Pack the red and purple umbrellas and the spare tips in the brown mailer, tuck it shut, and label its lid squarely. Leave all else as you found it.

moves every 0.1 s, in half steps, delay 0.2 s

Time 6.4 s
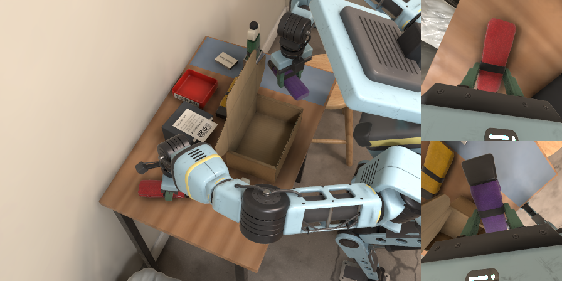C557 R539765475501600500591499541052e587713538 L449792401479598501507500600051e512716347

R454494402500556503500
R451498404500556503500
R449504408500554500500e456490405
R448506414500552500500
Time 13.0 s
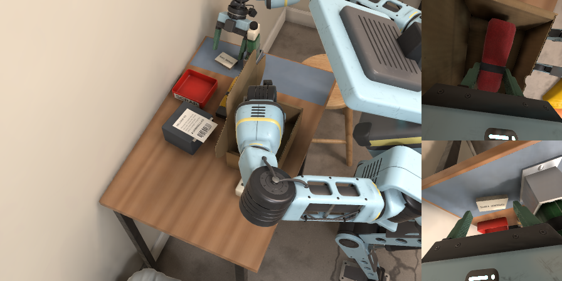C557 R492787527472585455585500448091e583737538 L521780438509598519591500458051e513709353

hold
hold
R500500500500500500460 L500502500500500500516
R500500500500500500460
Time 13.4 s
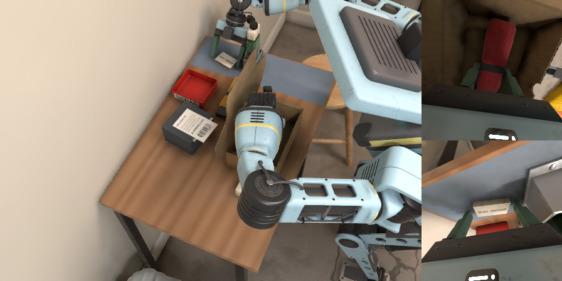C557 R491790525472585455585500448091e582739537 L521785439509598519591500458051e512712354

R500500500500500500460
R500500500500500500460
R498500501500500500490
R498500501500500500490
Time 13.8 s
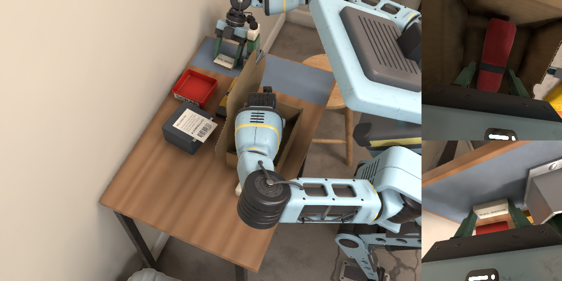C557 R491790525472585455585500448069e582739537 L521785439509598519591500458067e512712354

R500500500500500500490
hold
hold
hold
hold
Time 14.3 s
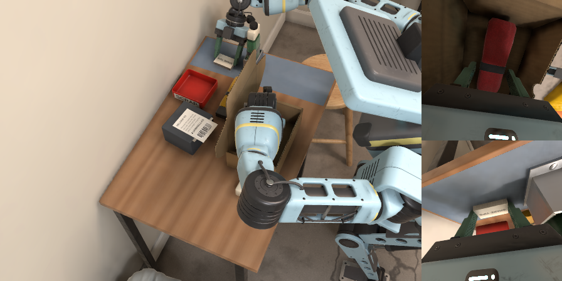C557 R491790525472585455585500448068e582739537 L521785439509598519591500458067e512712354

R500466500 L496466488
R498428497500498500500 L491436474502500499491
R494404489 L488434451508502497500
R490402477500498500500 L486450431511502494500
R492402469500498500500 L479458418514500492500
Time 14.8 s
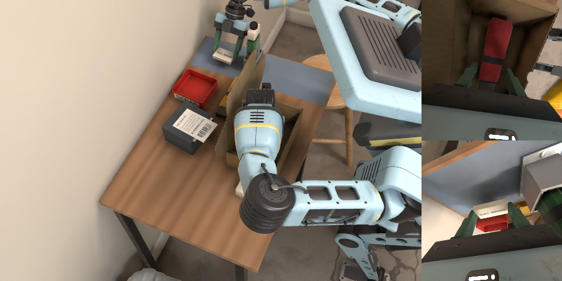C557 R491780524472585455586500448068e582736537 L520776435509597520591500458058e513709350

R498404464500496500500 L475462414514500492500
R508404461e502446493 L470464413517500492500e542536396
R519408456500498500500 L462464416518500491500e545540404
R534418452 L453464420520500490500e542534426
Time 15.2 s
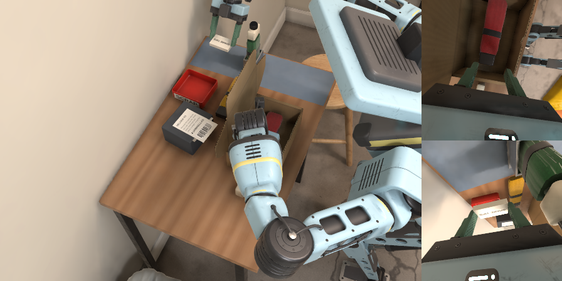C557 R490759517473585454587500450068e580725534 L515767417514594531591500458058e520711327

R548428447499498498500 L443462430520500490500e535526446
R558438444499496498500 L431462444520502490500e520518470
R566450441 L420462460520502490500e500508497
R570460437 L412462483518500491500e483500520
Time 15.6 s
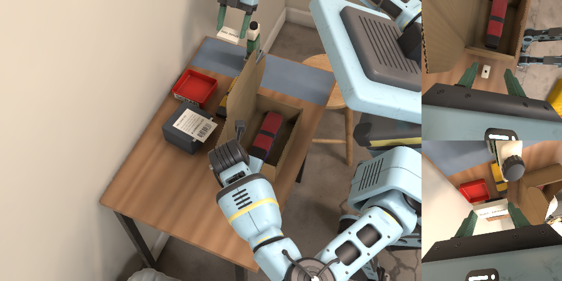C557 R496743508473585454587501451068e586715537 L505760402520588543591500458058e529719310

R574470432499496498500 L411464504517500490500
R574476429 L413466528518500491500
R570484427 L422472543517500492500
R568492421499498498500 L440478550514500495500
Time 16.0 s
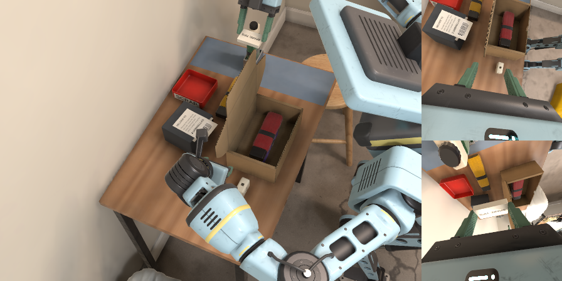C557 R514733492475585454588500453068e595710543 L484750398527578557590500457058e526719313

R562498416499496498500e513482500 L458486547509500496500
R550506410 L477492530506498498500
R537520407500496500500
R523536408
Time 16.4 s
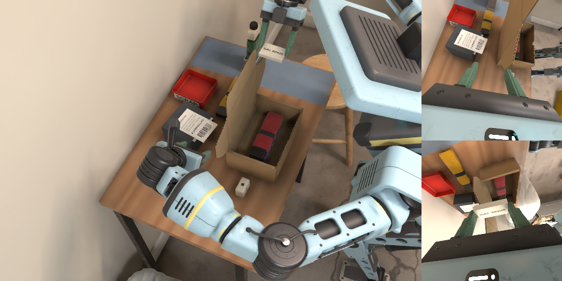C557 R528731474476585453589500454068e600706545 L472746407531571564590500457058e518718327

R507548412
R491564424497498500500e456504468
R479574436e453514468
R473580450500498500500
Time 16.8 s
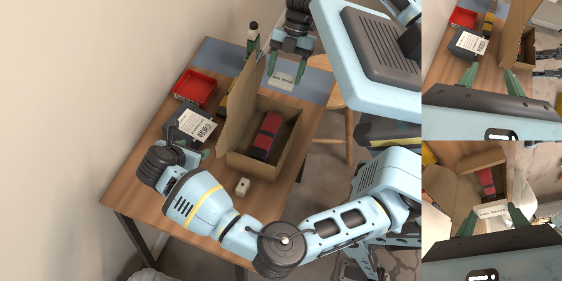C557 R531740454477585453590500456068e594705540 L472746408530570564591500458058e517718328

R470580463
R471570474
R477556482
R487532492
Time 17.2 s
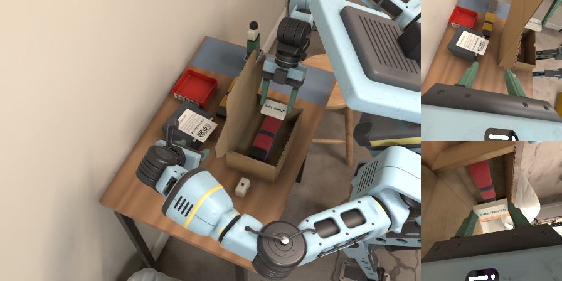C557 R525757444478585452590499457068e584710534 L472746408530571564591500458058e517718328

hold
hold
hold
R498524507
R497546512
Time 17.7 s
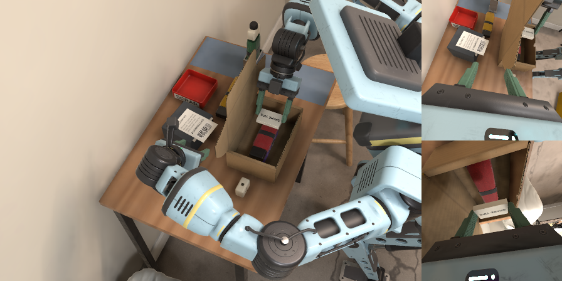C557 R523763443477585452590500457068e580714531 L472746408530571564591500458058e517718328

R498554511e500526510
R498546507e499516506
R500538503
R500526500
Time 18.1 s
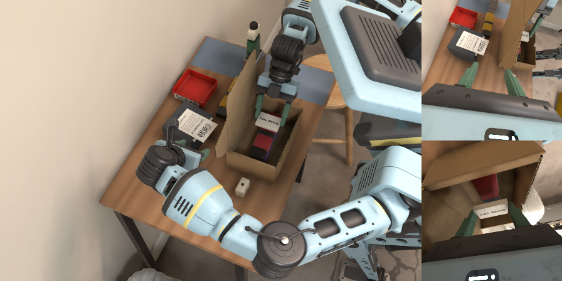C557 R522771445478585452590500457068e580718533 L472746408530571564591500458058e517718328

R500512500
hold
hold
R500506500 L508508524
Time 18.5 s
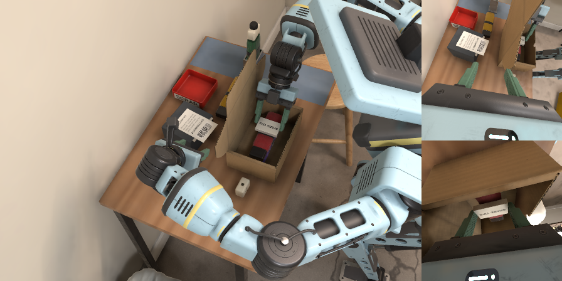C557 R522777445477585452590500457068e580720533 L472746408530571564591500458058e517718328

R500510500 L519512546
L530512537
R501508502 L537508512503498498500
L542504496509498496500
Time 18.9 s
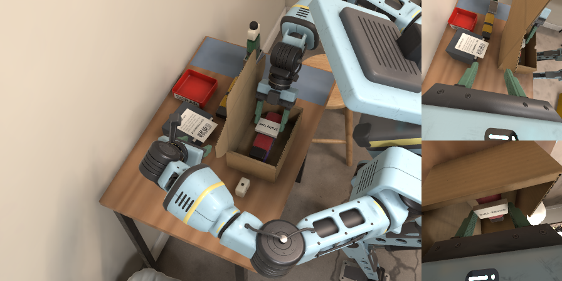C557 R522778445477585452590500457068e580721533 L474747413530571564591500458058e517718329

L547504492515500494500
L550506500518500491500
L549506508518500491500
L548506521517502492500
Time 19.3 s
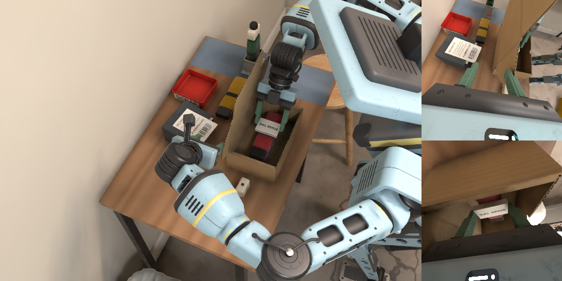C557 R522778445477585452590500457068e580721533 L483749413531565569591500458058e520721322

L544506532517502492500
L536506541517500492500
L528506547517500492500
L518508551514500492500
